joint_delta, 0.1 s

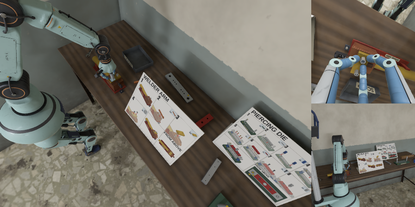R joints 14 14 116 3 42 -103, 395 -100 106, -1 0 -100, 5 100 0, 21, tips 0 -18 147, 16 9 147, -16 9 147. Torso joints 262. Base. Camera 213 -737 930, 32 36 -88, 81 -59 6

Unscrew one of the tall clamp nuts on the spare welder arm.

R499502497498505792501t500500500i500500499m500500500 B500500500
